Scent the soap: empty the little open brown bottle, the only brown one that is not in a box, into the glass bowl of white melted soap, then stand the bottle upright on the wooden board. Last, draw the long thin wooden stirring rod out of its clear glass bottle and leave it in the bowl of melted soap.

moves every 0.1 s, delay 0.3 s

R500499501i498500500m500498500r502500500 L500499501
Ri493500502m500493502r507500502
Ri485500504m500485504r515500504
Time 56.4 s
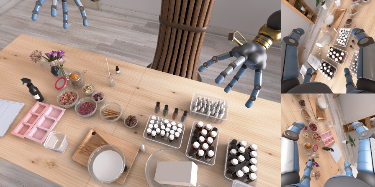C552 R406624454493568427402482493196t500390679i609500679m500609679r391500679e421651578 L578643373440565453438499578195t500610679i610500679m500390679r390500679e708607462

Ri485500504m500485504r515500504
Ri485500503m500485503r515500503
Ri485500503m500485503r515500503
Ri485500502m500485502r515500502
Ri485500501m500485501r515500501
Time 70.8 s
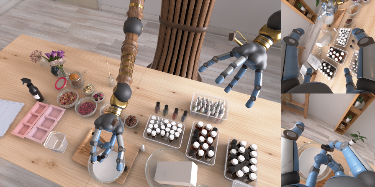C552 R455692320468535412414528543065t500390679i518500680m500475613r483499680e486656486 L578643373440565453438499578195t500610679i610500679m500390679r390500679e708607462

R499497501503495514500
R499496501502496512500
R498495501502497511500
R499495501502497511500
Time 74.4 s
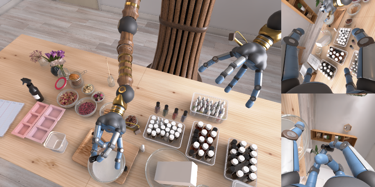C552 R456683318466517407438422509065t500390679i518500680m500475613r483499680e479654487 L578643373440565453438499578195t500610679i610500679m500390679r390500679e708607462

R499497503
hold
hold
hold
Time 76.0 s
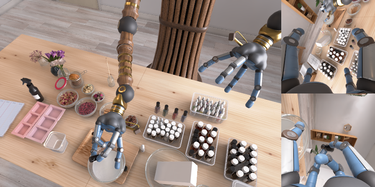C552 R456682318466517407438422509065t500390679i518500680m500475613r483499680e479654487 L578643373440565453438499578195t500610679i610500679m500390679r390500679e708607462

hold
hold
hold
hold
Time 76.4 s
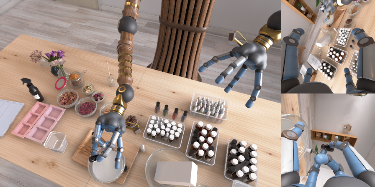C552 R456682318466517407438422509065t500390679i518500680m500475613r483499680e479654487 L578643373440565453438499578195t500610679i610500679m500390679r390500679e708607462

hold
hold
hold
hold
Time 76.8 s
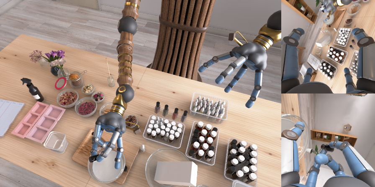C552 R456682318466517407438422509065t500390679i518500680m500475613r483499680e479654487 L578643373440565453438499578195t500610679i610500679m500390679r390500679e708607462

hold
hold
R501497502502499505500
R502496501503499510500
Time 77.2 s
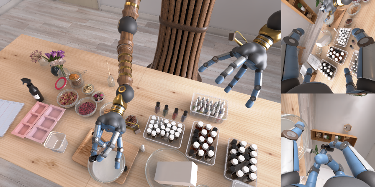C552 R456682318466517407438422509065t500390679i518500680m500475613r483499680e479654487 L578643373440565453438499578195t500610679i610500679m500390679r390500679e708607462

R502495500503499512500
R502495500503498512500
R502495501503498511500
R502496502503498510500
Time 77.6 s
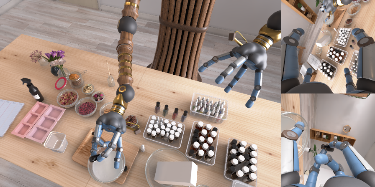C552 R457682318466516408446416506065t500390679i518500680m500475613r483499680e479654487 L578643373440565453438499578195t500610679i610500679m500390679r390500679e708607462

R501497502502499506500
hold
hold
hold
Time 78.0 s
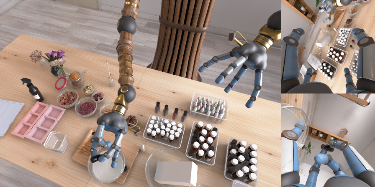C552 R458681318466515407458409501065t500390679i518500680m500475613r483499680e478653487 L578643373440565453438499578195t500610679i610500679m500390679r390500679e708607462

hold
hold
hold
hold
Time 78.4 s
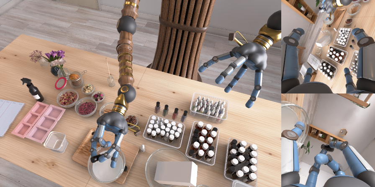C552 R458680318466515407460408500065t500390679i518500680m500475613r483499680e478653487 L578643373440565453438499578195t500610679i610500679m500390679r390500679e708607462

hold
hold
hold
hold
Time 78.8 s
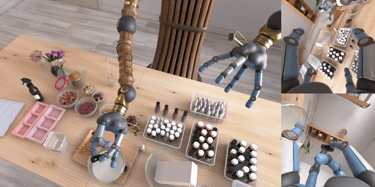C552 R458680318466515407460408500065t500390679i518500680m500475613r483499680e478653487 L578643373440565453438499578195t500610679i610500679m500390679r390500679e708607462

hold
R499498502498501494500e500495496
R498498503496503487500
R497499503495505479500
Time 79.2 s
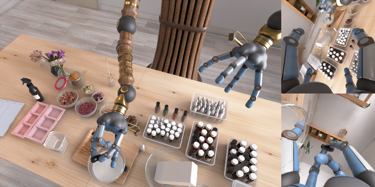C552 R458680318466515407460408500065t500390679i518500680m500475613r483499680e478653487 L578643373440565453438499578195t500610679i610500679m500390679r390500679e708607462

R498500504494506474500
R497499504494506473500
R496499504494507473500
R496498503493507473500
